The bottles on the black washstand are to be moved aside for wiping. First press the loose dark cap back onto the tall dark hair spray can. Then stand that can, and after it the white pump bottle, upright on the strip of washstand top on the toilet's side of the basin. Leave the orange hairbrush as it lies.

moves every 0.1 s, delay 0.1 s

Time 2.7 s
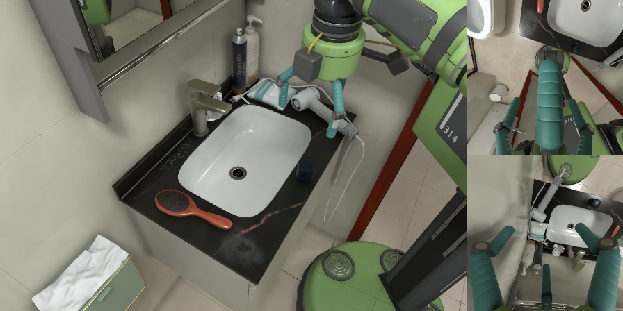C549 R576599468500600500522500402102e546556406 L535593359500600500478500598102e573550302

hold
R499500499499500500500 L501507504
R497501497498501501500 L504517510501500500500
R495502495496502502500 L507533519503501500500
R492503493494504503500 L510549527504501500500
R490504491493504504500 L513560533505501499500
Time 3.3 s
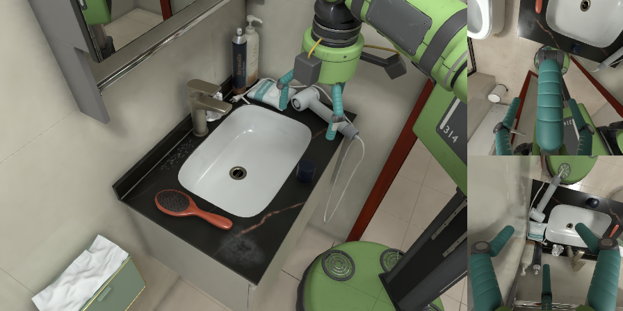C549 R575600467499600498520498402102e546556407 L536599362500600501479498598102e571552302

R489504489492505504500e504494501 L514566537505501499500e485522510
R489504489491505505500e507490499 L515568539506501499500e485523514
R489504488491505505500e508488499 L515569539506501500500
R489504489491505505500e509488499 L516569539506501500500
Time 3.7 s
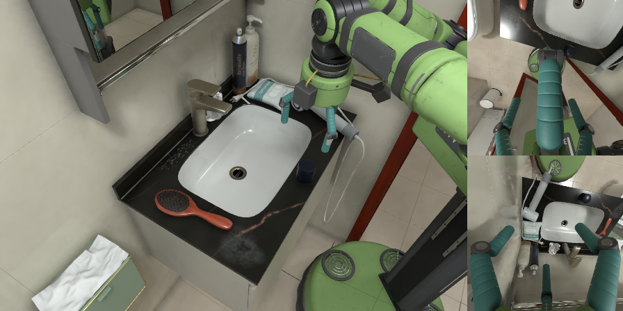C549 R572601464494599489516490402102e547554407 L540619373501600506479494598102e567559306

R489504489491505504500e508489499 L516569539506501500500
R488504489491505504500e509489499 L515569539506502499500
R488504489491504504500e509489500 L515569539506502500500
R488504489492504505500e509489500 L515569539506502500500
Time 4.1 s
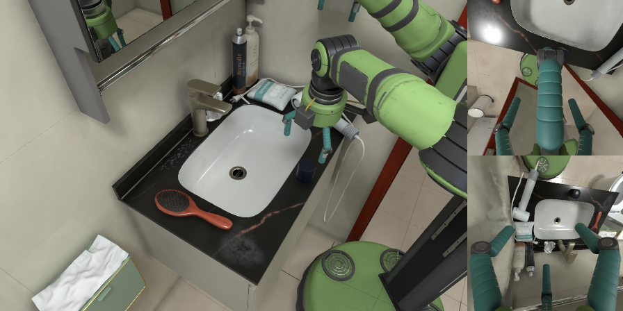C549 R568602461489597481511482402102e550550407 L544640385501599512481488597102e562569314

R489504489492504505500e509489500 L515568539506501500500
R490503490492505504500e509489500 L514562536506501500500
R492503492493504503500e509489501 L512553530
R494502494e507491500 L508537521e497529516
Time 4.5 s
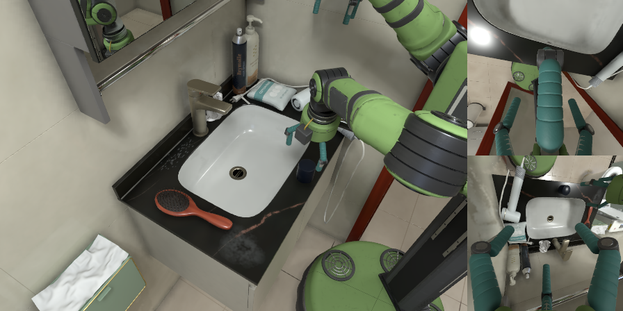C549 R565603458484595473508474404102e553547407 L549660396502598518482483597102e560580323

R496501496497501502500 L504522512502500500500
R498500498
hold
hold
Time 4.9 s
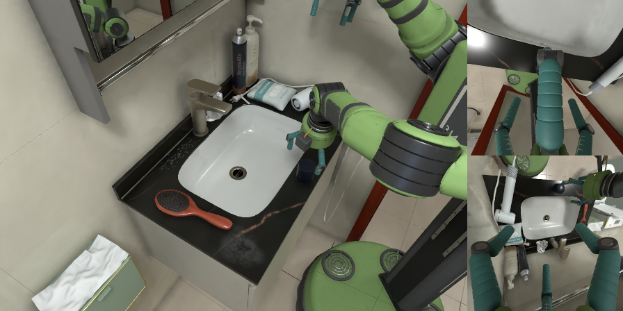C549 R564604456481594470507471405102e554545407 L550668400502598520482481597102e560585325

hold
R500501501501500499500e502499498 L500505501500500500496
R499501502502499499500e504497497 L500511502499499500489e499512503
R498501503503497498500e503498495 L501523504498497500500e499525506
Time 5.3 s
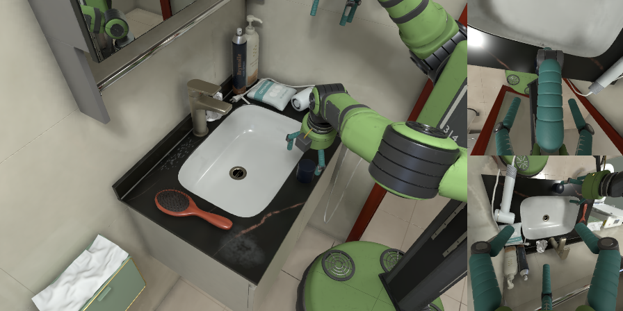C549 R564604457482594470507471404102e554545407 L550669401502598520482481596091e559586325

R497502504504495498500 L501533506498496500493e498539508
R496502505505494497500 L502541508497495500500e501547509
R495503506506494497500 L501545510497494500500e504559510
R495503506506494497500 L501543509496494500497e508564509
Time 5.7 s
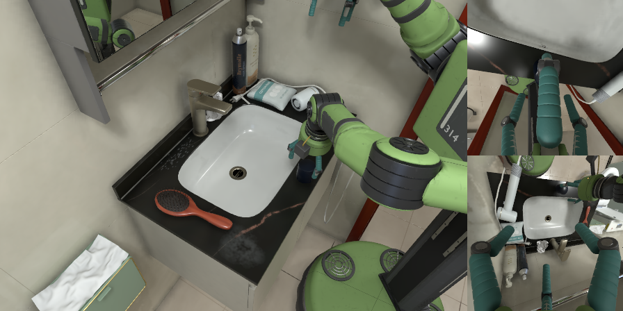C549 R562604458486595474511475404102e554545405 L551680403502598517478484596084e559599328

R495502505505494497500 L501536507497495500500e510561506
R497501503504495498500 L501523504e509547502
L501513502e508535499
Le507528497
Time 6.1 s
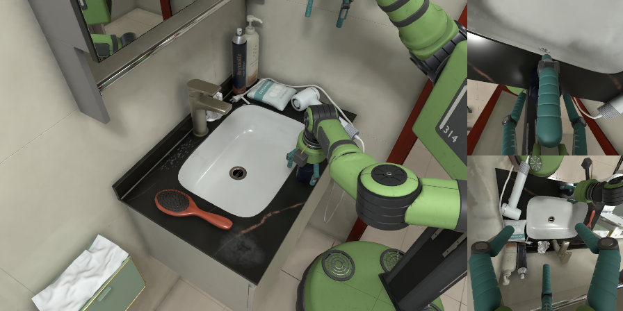C549 R561605459489597478516480403102e553547403 L551688405501599515474486595081e562615329

R499501502501499499500 L500503500
R498502503502498498500 L500504500e505516499
R496502504503496498500 L500503500499499500500e504511500
R496502504504496498500 L499502500500499500460e502507501
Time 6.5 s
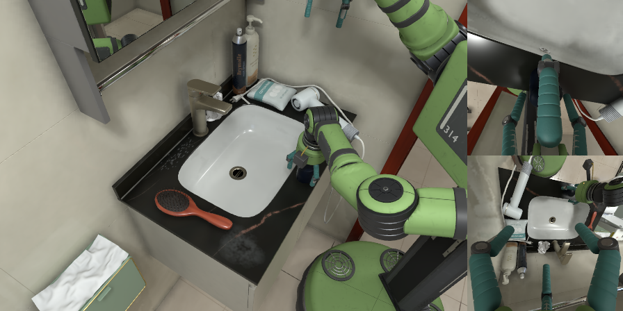C549 R561605460491597479518481403102e553547403 L551689405501599515473486595081e564621329

R496502504504495498500 L500501500500499500460
R496502503504496498500 L500500500500500500460
R496502504504496498500 L500500500500500500460
R496502504504496498500 L500499500500500500490
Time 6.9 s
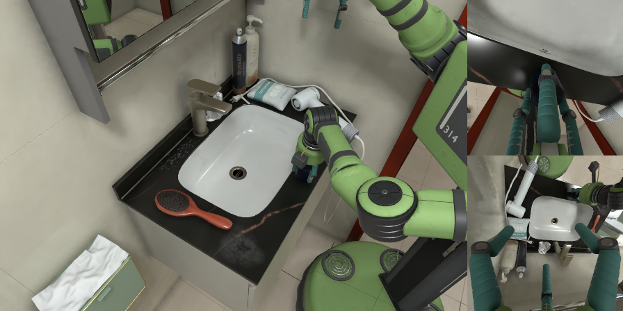C549 R560606461494598483522485404102e552549402 L551689405501599514473486595048e564622329

R496502504504495498500 L500496500500500500490
R495502505505494498500 L500490501500500500490
R494502506506493497500 L499477499500500500490
R492503507506493497500 L498464497
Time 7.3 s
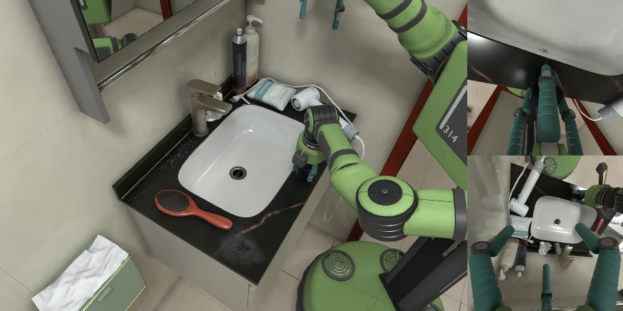C549 R558607462497599488527489404102e551550400 L551687405501599514473486595046e563620329

R488505509507493496500 L493456489
R483507511507493496500 L486454479499500500500
R476510514507492496500 L477457466498500500500
R470512516507492496500 L469461454497499500500
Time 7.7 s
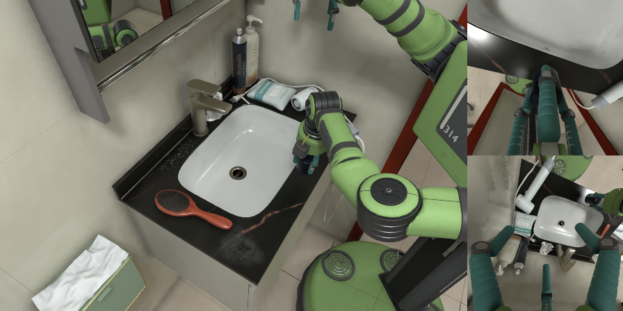C549 R554608466502600495534494406102e548554399 L548674400500599514473487595045e560613323

R467513517507493497500 L463465446496499500500
R465514518507493497500 L461467442
R465514518507493497500 L460467441496499499500
R465515518507493497500 L461467442496499500500
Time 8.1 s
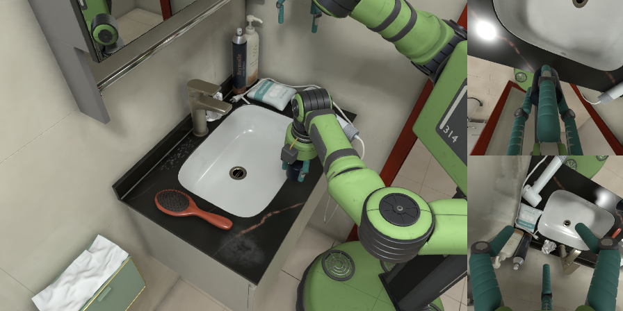C549 R544612471506600502541499409102e545559400 L536663383500599511472490595045e557606310

R467515517509492497500e491517501 L464466446496499500500
R469515516512492496500 L467466451496499500500
R473515513516491496500 L472465459
R475515511520490495500 L476464465497499500500
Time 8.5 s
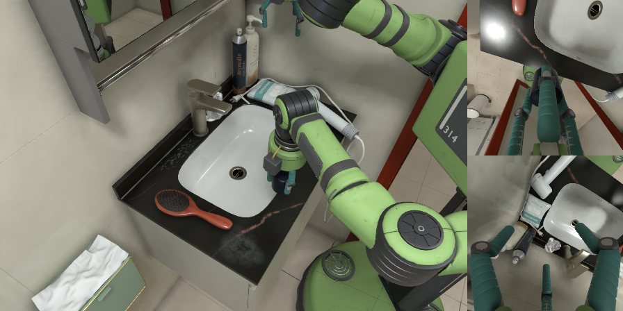C549 R534617476510599514549507413102e542565400 L525653368500600507471493595045e557600301

R477515509523489494500 L480463469497499500500
R478516509524488494500 L481463472497499500500
R479516509524488494500 L481463472497499500500
R479515509524488494500 L481463473497499500500
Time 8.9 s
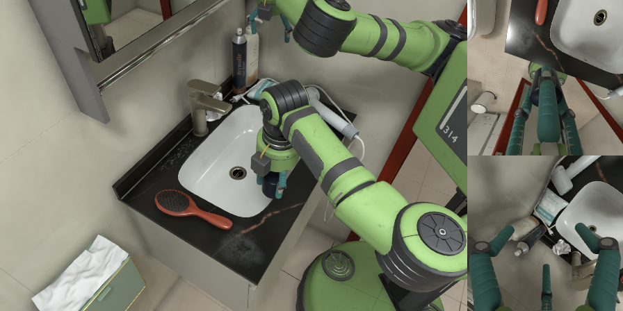C549 R527622479513592538559524423102e540576391 L519642358500600504470496595045e557593298

R479514508523488494500 L482464474497499500500
R480514507522489494500 L483466476497500500500
R483512506519491495500 L486472479
R487509505514493496500 L490478484498500500500
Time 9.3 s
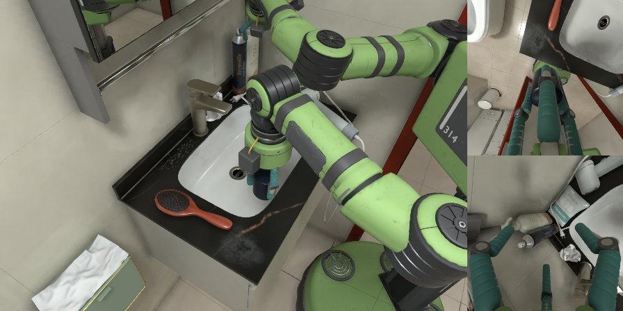C549 R521626481513579560569536438102e540588383 L514631351500600501469499595045e558587297

R492505503509496498500 L494486491
hold
hold
hold
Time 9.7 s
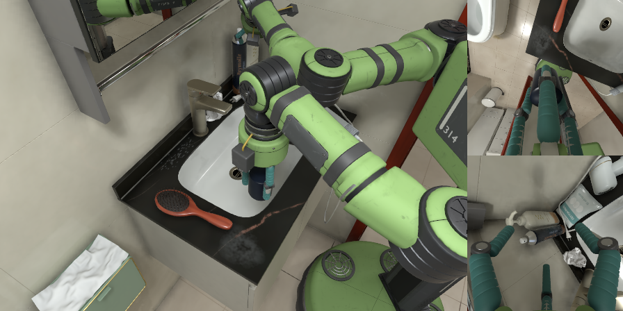C549 R519627482512574566572539443102e540592381 L513628349500600500469500595045e558585298

hold
hold
Re499511501
R501500501e498529504 L500500500e500499500
Re497545508 Le500502499
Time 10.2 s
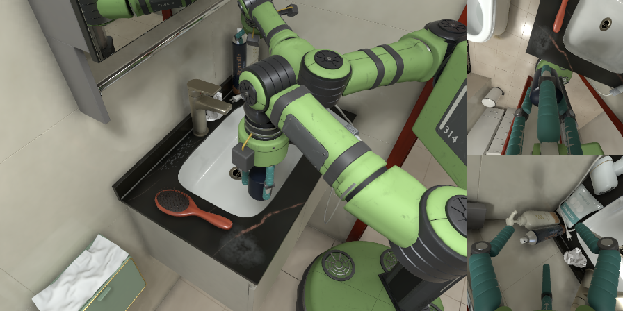C549 R519627482512574566572539443102e540595381 L512628348500600500469500595045e558585298

Re498553513
R499501500e500556517
Re501556524
Re503555528
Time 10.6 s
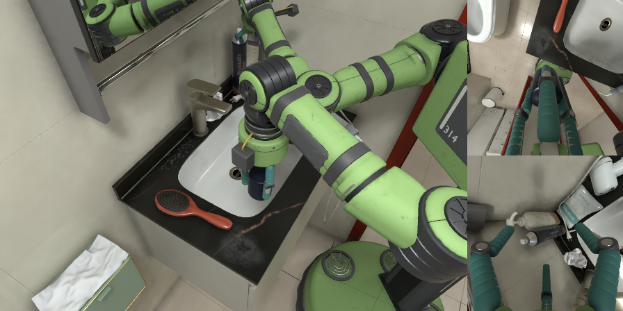C549 R519627482512574566572539443102e540611386 L512628348500600500469500595045e558585298

Re505553534
Re507550538 L500500500
Re509547543
Re511543548
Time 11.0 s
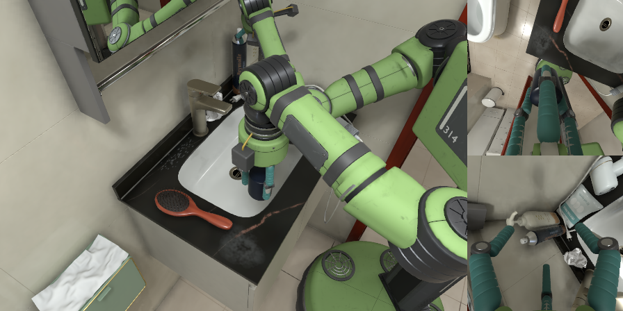C549 R519627482512574566572539443102e541627396 L512628348500600500469500595045e558585298

Re513538552
Re512529546
hold
hold
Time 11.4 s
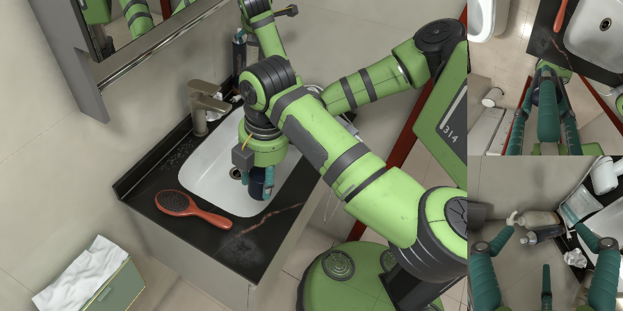C549 R519627482512574566572539443102e545637410 L512628348500600500469500595045e558585298

hold
R500499500500500500500
hold
R500500500
hold
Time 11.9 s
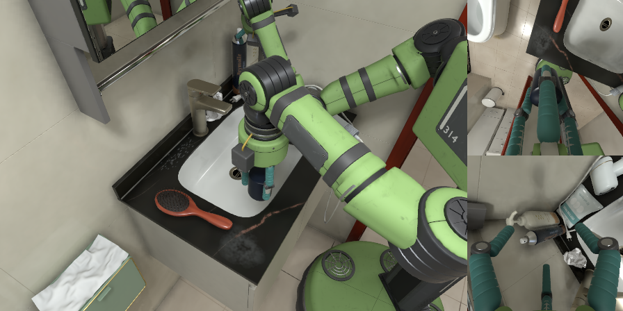C549 R519627482512574566572539443102e545637412 L512628348500600500469500595045e558585298

R499503500502498498500
R497507499506496496500e506508487
R495513499510492493500e511514477
R493519498514490490500e518522472
R491522498517487488500e525529477
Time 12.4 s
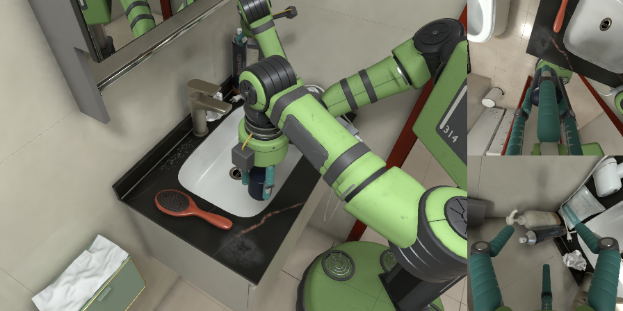C549 R518629482512569571577539449102e548641407 L512628348500600500469500595045e558585298

R491524498519486487500
R490525498520485486500
R490525498520486486500
R490525498520486486500
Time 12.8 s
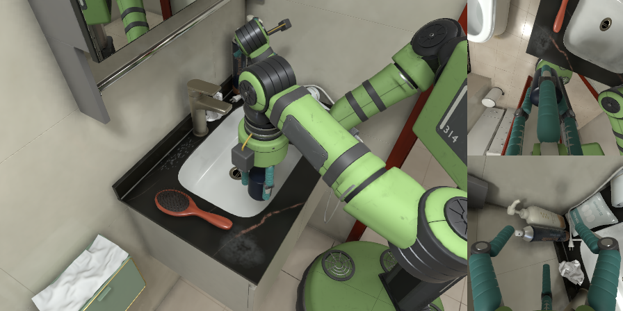C549 R515637482509553585588536468102e558651403 L512628348500600500469500595045e558585298

R490525498519486487500
R489525497519485487500
R489525497519485487500
R489525497519485486500
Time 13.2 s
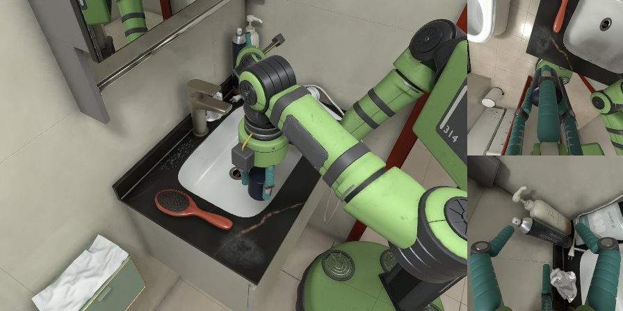C549 R512644481502533594596527488102e569660404 L512628348500600500469500595045e558585298

R489525497519485486500
R489525497519485486500
R489525497519485487500
R490522497517487488500
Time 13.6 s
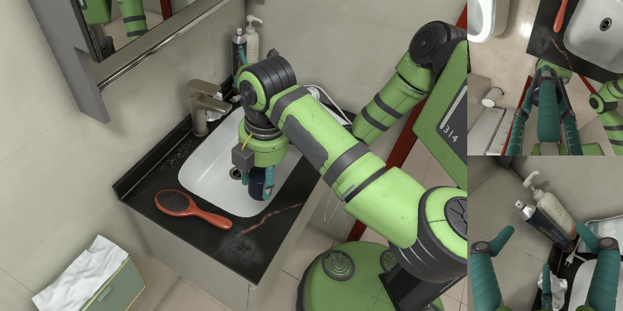C549 R509651480491514599599513508102e580666408 L512628348500600500469500595045e558585298

R492518498514489490500
R495513498510493493500
hold
hold
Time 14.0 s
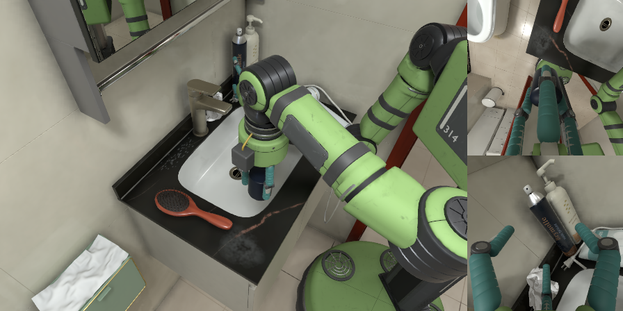C549 R507657479481501598598501519102e586669411 L512628348500600500469500595045e558585298

hold
hold
R498501507500500500493
R497502515500500500482e497499512
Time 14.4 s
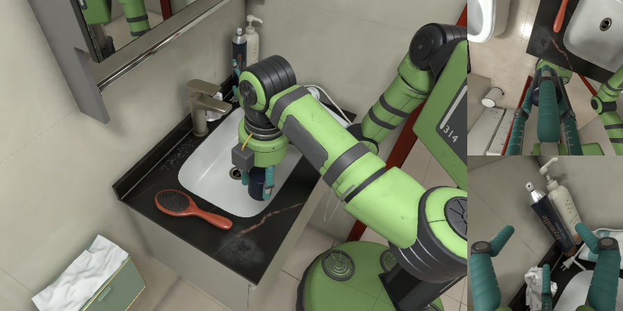C549 R506657479480500598598500520102e586669412 L512628348500600500469500595045e558585298

R494503530e493498521
R491504541
R490505547
R490504547
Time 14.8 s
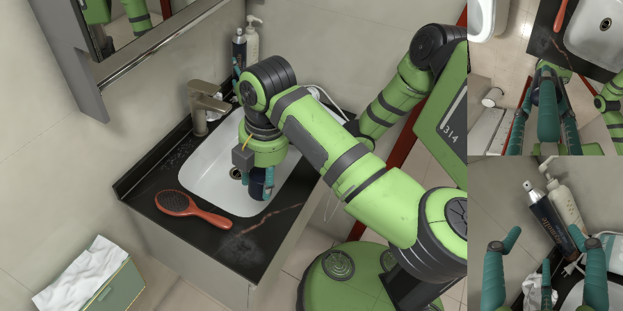C549 R505658488480499598598500520084e583668418 L512628348500600500469500595045e558586298

R492503541
R493502534
R494501528
R495500523
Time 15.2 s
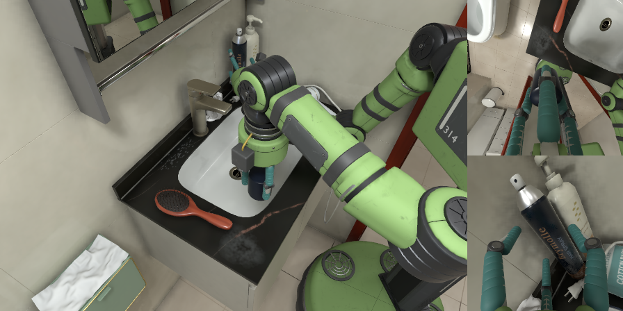C549 R502659500480499598598500520084e580666425 L512628348500600500469500595045e558586298

R496500518
R497500512
hold
hold
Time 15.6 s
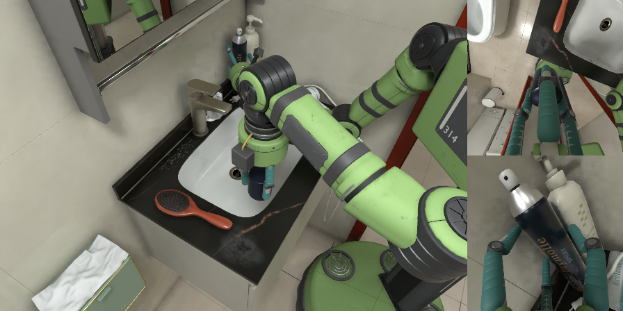C549 R501659506480500598598500520084e578664427 L512628348500600500469500595045e558585298

hold
R500500500
R500500500500500500460
R500500500500500500460
R500500500500500500460
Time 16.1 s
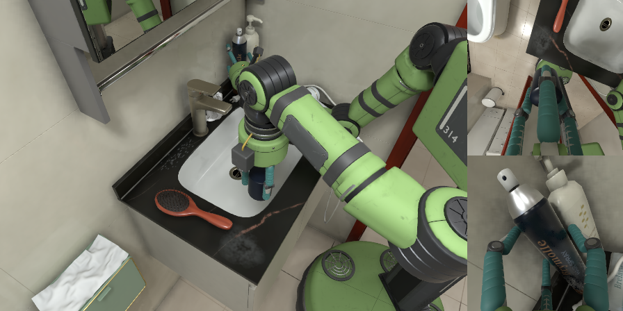C549 R501659506480500598598500520076e578664428 L512628348500600500469500595045e558585298

R500500500500500500460
R500500500500500500490
R500500500500500500490
R500500500500500500490
R500498500
R500493499
R501484497
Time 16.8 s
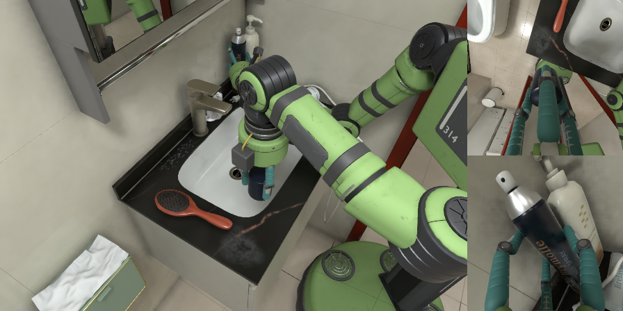C549 R501659506480500598598500520069e578664427 L512628348500600500469500595045e558586298

R502474491
R505468481e502502491
R508468466e506505483
R511474450e510508474
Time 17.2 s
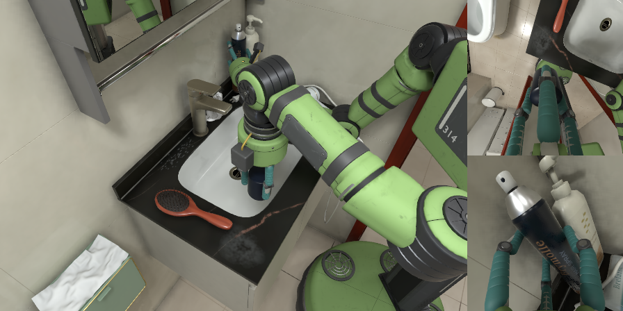C549 R501653503480500598598500520069e579665425 L512628349500600500469500595045e558585298

R513481437500499500500e514510465 L500499500
R515486429e517510460 L500498501
R515492424501496500500 L498494505500501501500
R514498423501493500500 L497487511500503501500
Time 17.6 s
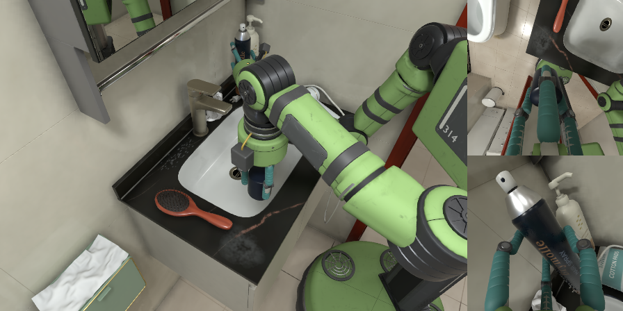C549 R505647485479501598598500521069e583668414 L512627349501600500469500595045e558585298

R513505422501489500500 L494479519500504501500
R512511423501485500500 L492471526500506500500
R511515423500482500500e549508475 L490468530500506500500
R509516424500479500500 L490468530500506500500
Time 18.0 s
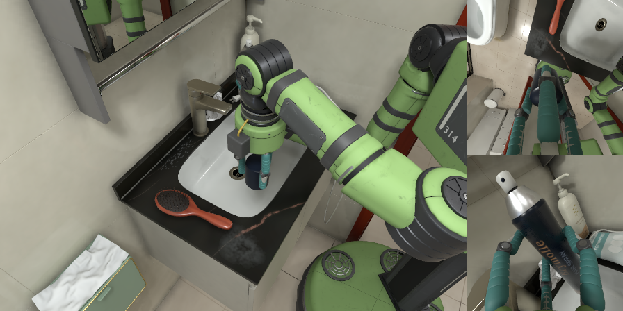C549 R509648461467500595595500533069e595671403 L510621354500600500473500596045e558580308

R507513427500478501500 L492473525500505501500
R504510431500476501500 L494481518500504501500
R501506435500475500500 L496489511
R499503437501473500500
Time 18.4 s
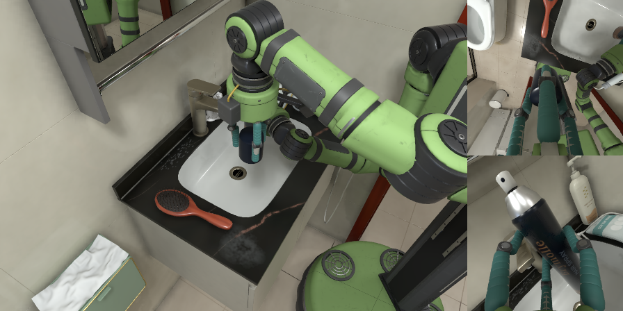C549 R511652440447500585585500553069e609672399 L508613362500600500478500598045e561576321

R497501439501472500500 L499499502
R497501440501472500500
R497500441500472500500e525499515 L500502501
R497500442500472500500 L500502500
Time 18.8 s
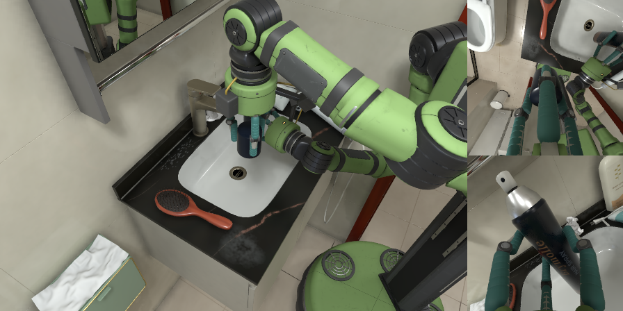C549 R510653421425500566566500575069e619671401 L507613363500600500479500598045e561576323

R497500442500472500500 L500502500
R497500442500472500500 L500502500
R498500441500472500500 L500502500
R498500441500472500500 L501502500
